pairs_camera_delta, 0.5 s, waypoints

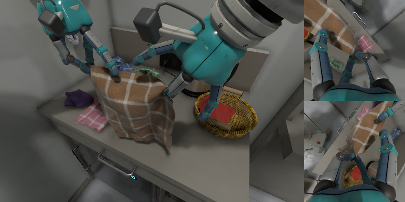R 33 -21 255, -39 43 81, 51 -63 59, 0, tips 0 -6 123, 75 0 122, 0 8 123, -75 0 122. L -141 -79 320, 11 72 69, -46 65 -61, 0, tips 0 7 125, 76 0 121, 0 -4 127, -75 0 122. Base. Head 13 41. Camera 531, 0 -75 -66

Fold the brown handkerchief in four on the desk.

R: position x=+3 y=+6 z=+13 rotation rx=+1.7 ry=+1.6 rz=+0.2 thumb thumb_x=+0 thumb_y=+8 thumb_z=-5 index index_x=+0 index_y=+0 index_z=+0 middle middle_x=+0 middle_y=-13 middle_z=-8 ring ring_x=-1 ring_y=+0 ring_z=+0 | L: position x=+3 y=+6 z=+13 rotation rx=+2.3 ry=+0.6 rz=-0.7 thumb thumb_x=+0 thumb_y=-22 thumb_z=-15 index index_x=+0 index_y=+0 index_z=+0 middle middle_x=+0 middle_y=+33 middle_z=-22 ring ring_x=+0 ring_y=+0 ring_z=+0 | base forward=+0 left=+0 turn_left=+0.0 | head pan=+0.1 tilt=+0.1
